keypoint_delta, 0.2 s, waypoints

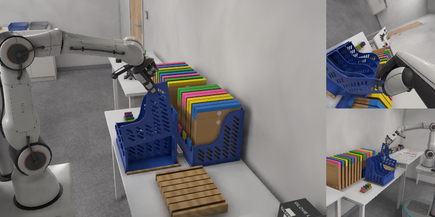R -49 523 1340, 48 85 19, -27 -6 96, 0, tips 21 57 177, 34 76 178, 9 77 178, -14 61 80, -31 60 72. Base. Camera 958, 0 42 91, 100 0 0

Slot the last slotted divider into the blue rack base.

R502508499501499502501499502t503520493i498489496m500491495r500500500l501500500 B500500500
